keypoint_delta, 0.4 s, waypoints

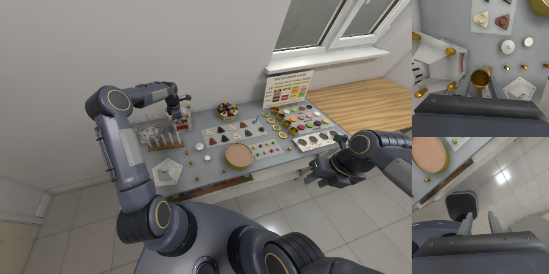R 378 474 170, 0 100 0, 97 0 -24, 35. L -158 600 592, 10 99 3, 27 0 -96, 43. Base. Head 14 52. Camera 787, 0 79 62, 100 0 0

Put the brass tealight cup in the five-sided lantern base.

R500500500 L412487513518499529469499491 B500500500
